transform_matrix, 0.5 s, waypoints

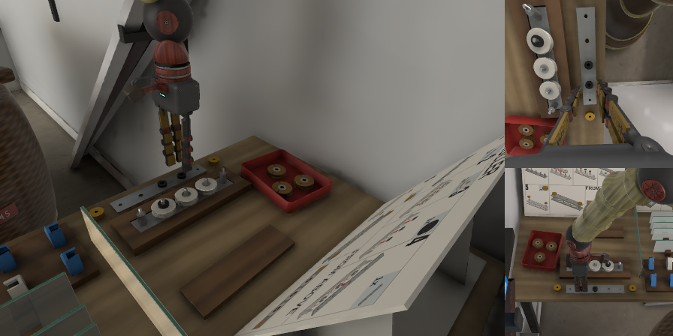R 428 260 51, 0 -1 -100, -94 35 0, 31. Camera 790 -201 418, -32 76 -56, 91 42 5
matrix: -0.349 -0.937 -0.005 0.428 -0.937 0.349 -0.006 0.260 0.008 0.002 -1.000 0.051; gripper: 0.031

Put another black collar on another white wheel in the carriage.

matrix: -0.349 -0.937 -0.005 0.427 -0.937 0.349 -0.005 0.260 0.006 0.003 -1.000 0.026
